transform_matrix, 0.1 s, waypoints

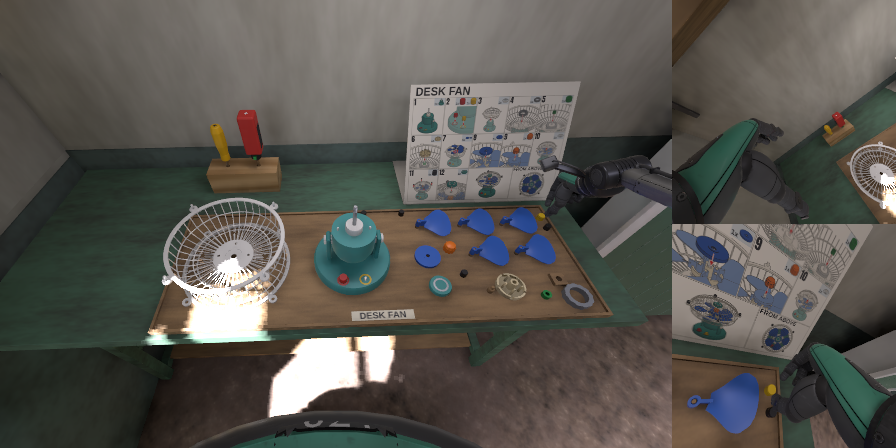R 597 -538 885, -1 0 -100, 91 -42 -1, 12, tips 15 27 124, 15 66 125, 6 44 74, -10 40 66, -21 39 60. L 464 387 1487, 1 0 -100, -100 0 -1, 96, tips 15 12 123, 21 -106 124, 4 -106 125, -13 -107 122, -28 -104 102. Base. Head 0 49. Camera 91 -4 1426, 64 0 -77, 0 -100 0
right matrix: 0.419 0.908 -0.006 0.597 0.908 -0.419 0.003 -0.538 0.001 -0.007 -1.000 0.885; gripper: 0.012; thumb: 0.015 0.027 0.124; index: 0.015 0.066 0.125; middle: 0.006 0.044 0.074; ring: -0.010 0.040 0.066; little: -0.021 0.039 0.060
left matrix: -0.001 -1.000 0.008 0.464 -1.000 0.001 0.001 0.387 -0.001 -0.008 -1.000 1.487; gripper: 0.096; thumb: 0.015 0.012 0.123; index: 0.021 -0.106 0.124; middle: 0.004 -0.106 0.125; ring: -0.013 -0.107 0.122; little: -0.028 -0.104 0.102
base: 0.000 0.000 0.000
head: 0.000 0.850

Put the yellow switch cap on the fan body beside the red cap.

right matrix: 0.419 0.908 -0.003 0.596 0.908 -0.419 0.001 -0.535 -0.001 -0.003 -1.000 0.888; thumb: 0.015 0.028 0.124; index: 0.014 0.067 0.125; ring: -0.010 0.041 0.066; little: -0.022 0.039 0.059
left matrix: 0.000 -1.000 0.003 0.461 -1.000 0.000 -0.001 0.390 0.001 -0.003 -1.000 1.487
head: 0.003 0.838
